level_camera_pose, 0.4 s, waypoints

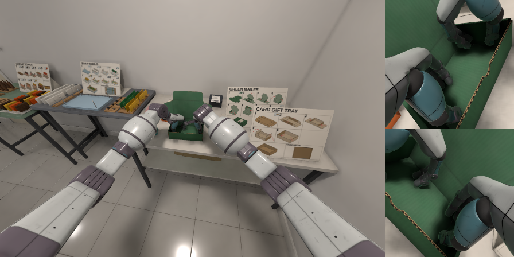R 49 611 668, 14 99 3, -16 -1 99, 35, tips 25 30 153, 30 86 154, 6 86 154. L -97 630 684, 2 100 -1, -67 1 -75, 54, tips 24 -21 153, 30 -96 155, 5 -96 154. Base. Head 4 42. Camera 1433, 0 67 75, 100 0 0
R512653417514599503484499599035t500500500i500500500m500500500 L476657421502600499433501425054t500500500i500500500m500500500 B500500500 E500500

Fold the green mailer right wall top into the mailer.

R515656418514599502482500598043t477492498m499501500 L474665421501600498433500426064t486511500i500499500m499503501
